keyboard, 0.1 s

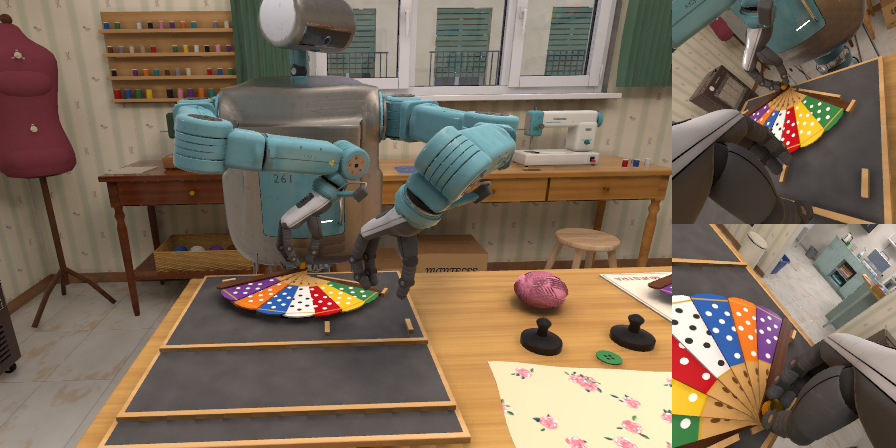R -75 328 798, 0 100 0, -97 0 -25, 11, tips 15 33 124, 24 58 126, 7 60 125. L 72 281 576, 0 100 -1, 72 -1 -69, 42, tips 15 -18 124, 21 -75 125, 4 -75 125. Base. Camera 385, 0 30 95, 100 1 0

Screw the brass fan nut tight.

R> e12 x11 index 0 -1 -1
